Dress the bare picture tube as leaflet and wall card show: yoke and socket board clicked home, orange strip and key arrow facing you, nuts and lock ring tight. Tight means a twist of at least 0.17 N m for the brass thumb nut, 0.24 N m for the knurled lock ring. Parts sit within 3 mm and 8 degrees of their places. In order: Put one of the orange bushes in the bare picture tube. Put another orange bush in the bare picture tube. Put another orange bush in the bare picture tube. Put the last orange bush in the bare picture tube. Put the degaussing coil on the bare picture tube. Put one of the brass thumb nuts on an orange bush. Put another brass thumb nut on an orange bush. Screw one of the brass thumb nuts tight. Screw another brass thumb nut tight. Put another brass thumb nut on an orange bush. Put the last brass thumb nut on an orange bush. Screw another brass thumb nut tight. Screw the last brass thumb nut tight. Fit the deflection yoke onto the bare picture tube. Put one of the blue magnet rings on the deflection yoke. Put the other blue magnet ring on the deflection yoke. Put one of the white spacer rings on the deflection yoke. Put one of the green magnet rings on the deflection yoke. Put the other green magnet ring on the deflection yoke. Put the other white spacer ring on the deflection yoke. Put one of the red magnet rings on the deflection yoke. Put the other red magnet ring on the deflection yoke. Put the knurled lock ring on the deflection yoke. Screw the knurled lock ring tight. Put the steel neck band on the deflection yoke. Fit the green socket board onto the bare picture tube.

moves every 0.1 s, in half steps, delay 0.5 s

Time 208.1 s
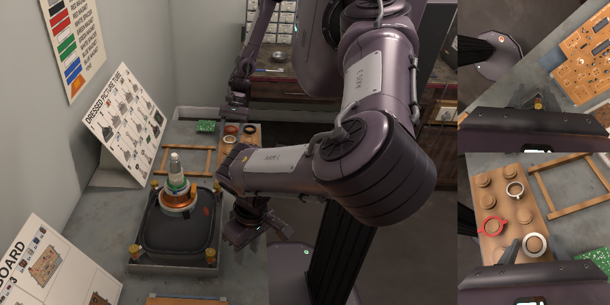C538 R506705531483584448405500531060e542573571 L514673373500600500426500433038e537558317

R501498499
hold
hold
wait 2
R501494499
R503490500
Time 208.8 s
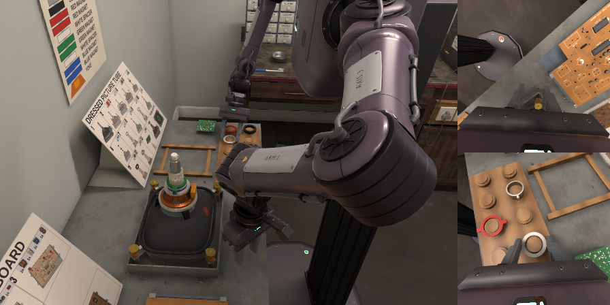C538 R506705531483584448405500531051e542573571 L514673373500600500426500433038e537558317

R501482501
R500474497
R497462480500498500500
R490452464500496500500
R481438438500494500500
R476430417500494500500
R473426406500494500500
R470426403500494500500
